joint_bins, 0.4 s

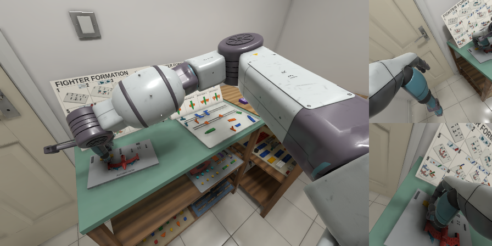R joints 137 30 -110 115 55 -77 101, 730 -2 13, 0 0 -100, 99 -14 0, 0, tips 24 49 132, 28 65 134, 9 55 87. L joints 118 86 -52 137 83 -87 51, 540 345 244, 0 0 -100, -100 0 0, 119, tips 22 14 152, 30 -130 154, 6 -130 154. Torso joints 283. Base. Head -34 36. Camera 249 -49 448, 68 -45 -58, -55 -83 0

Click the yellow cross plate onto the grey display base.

126 128 128 128 126 128 129 0 128 130 127 128 125 126 128 128 125 128 128 128 128 128 128 128 255 128 128 128 128 128 128 128 128 128 128 128 128 128 128 128
